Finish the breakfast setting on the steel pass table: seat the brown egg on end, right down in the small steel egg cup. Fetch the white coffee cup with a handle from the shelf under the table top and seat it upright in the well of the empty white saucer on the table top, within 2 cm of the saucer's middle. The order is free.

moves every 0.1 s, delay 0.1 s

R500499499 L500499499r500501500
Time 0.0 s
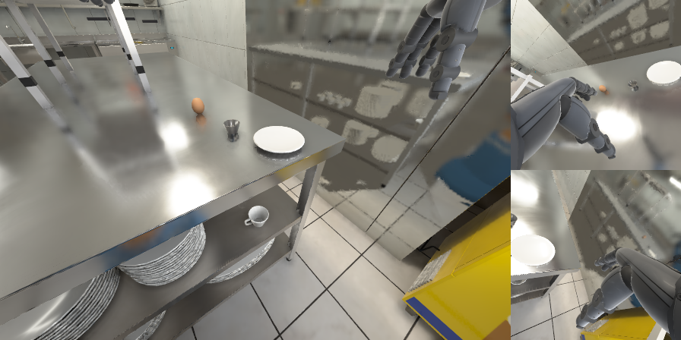C541 R560517322500600500521500598096t517487622i529606624m506607625r482607621e611501254 L437493331500600500479500402096t517513622i529394623m506393625r482393621e384498279

L501502504t500495502i499506501m500506500r501506500
L502506513t500489502i499511501m500512500r501512500
L504512526i499511501m500512500r501512500
L505518537t500489500i499511500m500512500r501512500
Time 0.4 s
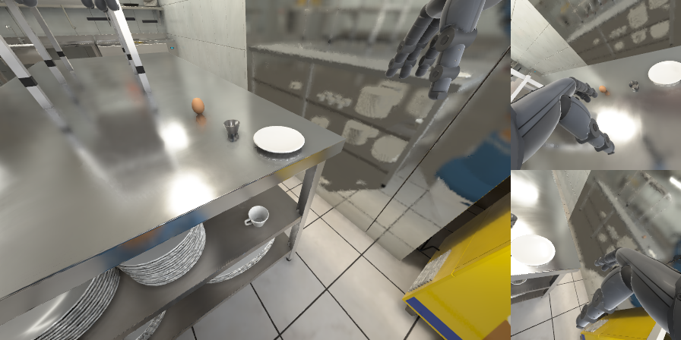C541 R560517322500600500521500598096t517487622i529606624m506607625r482607621e611501254 L438494334500600500479500402092t517508623i528400625m506399625r483399621e384499280

L506522542t500497500i500505500m500505500r500505500
L507524544t500497500i500504500m500505500r500504500e512507517
L507524545i500501500m500501500
L506524544502499500500t500487500i500507500m500504500
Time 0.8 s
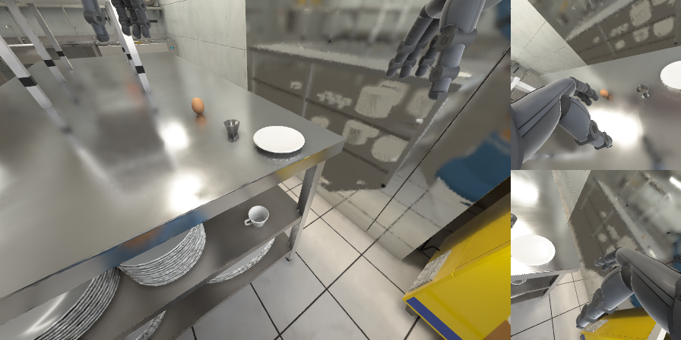C541 R560517322500600500521500598096t517487622i529606624m506607625r482607621e611501254 L441505355500600499479499402073t517499624i528410625m506410625r484410621e388502287

L506525544t500499500i500501500m500501500
L506525544502499500500t500494500i500504500m500503500
L507525544503499499500t500503500i500497500m500499500e520510519
L507525543504499499500e521510518
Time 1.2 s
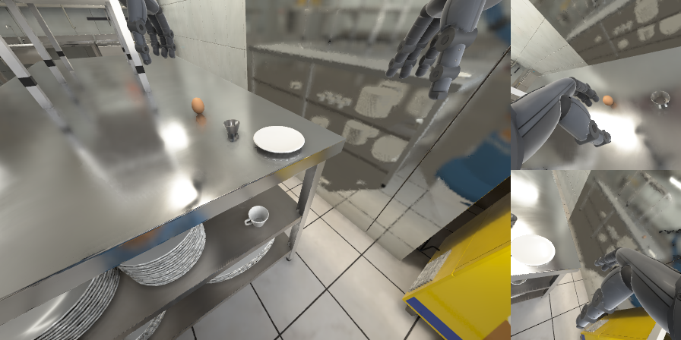C541 R560517322500600500521500598096t517487622i529606624m506607625r482607621e611501253 L444517375500600501480501402064t517493624i527414625m506412625r484411621e396506295

L506525542504499500500m500499500e524510518
L506527543505499500500
L507526541506499499500
L507526538506498499500
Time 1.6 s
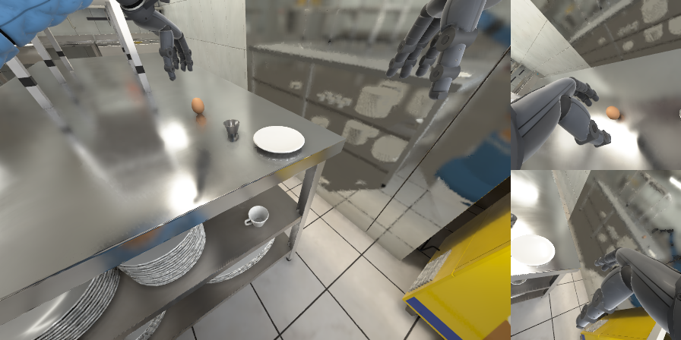C541 R560517322500600500521500598096t517487622i529606624m506607625r482607621e611501253 L447529394501600507482507402067t517495624i527411625m506411625r484411621e405510302

L505521530505498499500
L504514520504498499500
R500498498 L502507510504499499500
hold
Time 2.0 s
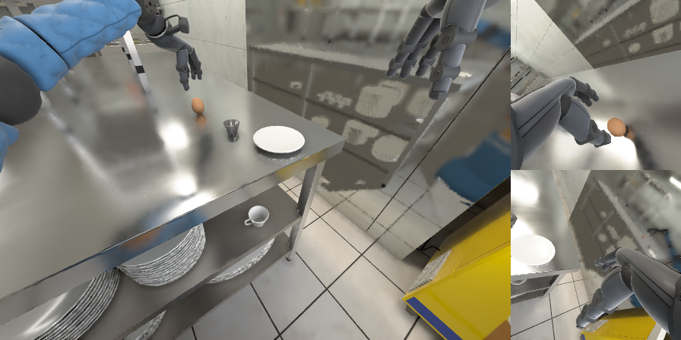C541 R560517322500600500521500598096t517487622i529606624m506607625r482607621e611501253 L449538406502599512484512402067t517495624i527411625m506411625r484411621e414516308

L500499499
hold
hold
L500503498
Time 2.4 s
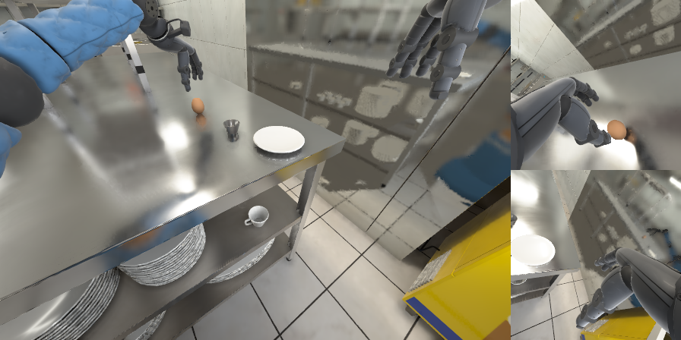C541 R560517322500600500521500598096t517487622i529606624m506607625r482607621e611501253 L449538408502599514484514402067t517495624i527411625m506411625r484411621e414517308

L500509497
L500518497
L501525498
L500526498
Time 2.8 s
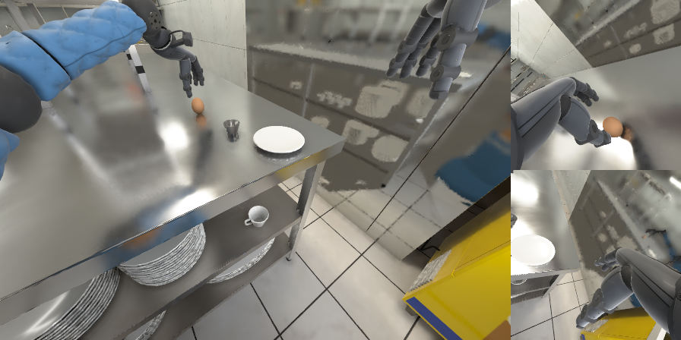C541 R560517322500600500521500598096t517487622i529606624m506607625r482607621e611501253 L449543407502599514484514402067t517495624i527411625m506411625r484411621e411519308

L500522498e497507501
L500516498e499506501
L501511497500500500500
L500509498
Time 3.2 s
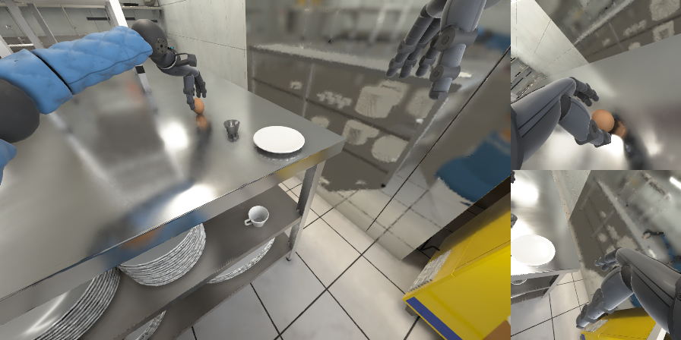C541 R560517322500600500521500598096t517487622i529606624m506607625r482607621e611501253 L449554407502599514484514402067t517495624i527411625m506411625r484411621e408523308

hold
hold
hold
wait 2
L501497497
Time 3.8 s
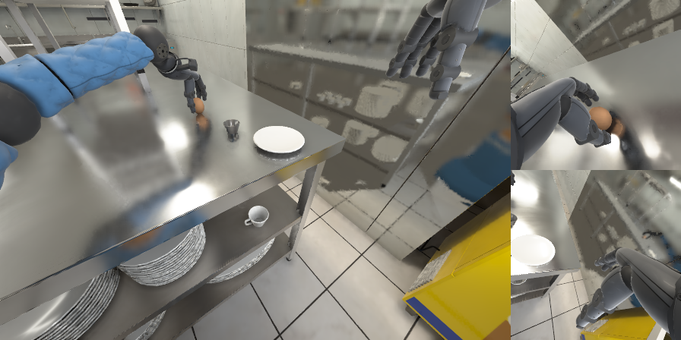C541 R560517322500600500521500598096t517487622i529606624m506607625r482607621e611501253 L449556407502599514484514402067t517495624i527411625m506411625r484411621e407524308

hold
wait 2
Li500502500m500503500r500503500
Lt500494500i499508500m500508500r501508500
L500498498t500491500i499511500m500512500r501512500
